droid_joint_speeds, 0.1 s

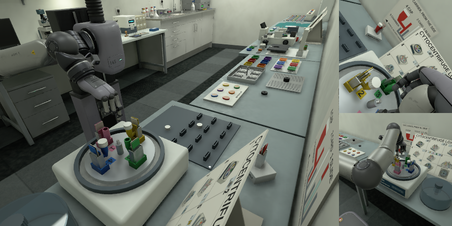R joints 129 92 64 119 -99 -68 23, 452 -309 217, 0 0 -100, 99 11 0, 25, tips 13 13 105, 12 66 105, 5 37 62, -8 34 55. Torso joints 722. Base. Camera 855 -568 489, -52 67 -52, 81 59 -5

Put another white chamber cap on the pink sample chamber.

[-0.18, -0.47, -0.20, 0.45, -0.31, 0.38, 0.63, 0.68, 0.000, 0.000, 0.000, 0.000, 0.000, 0.000, 0.000, 0.000, 0.000, 0.000, 0.000, 0.000, 0.000, 0.000, 0.000, 0.00]
